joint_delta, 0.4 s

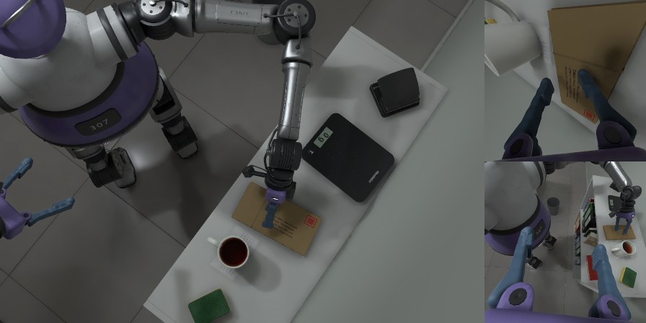R joints 96 40 -54 101 -39 88 -30, 354 -92 359, -34 71 -62, 93 36 -9, 100. L joints 87 64 -94 98 -88 45 -97, 589 305 46, 49 -39 -78, -60 50 -63, 44. Torso joints 265. Camera 640 200 1232, -18 8 -98, 44 90 0

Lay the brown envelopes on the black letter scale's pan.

R500499500499500500500500 L498539490654386501661501
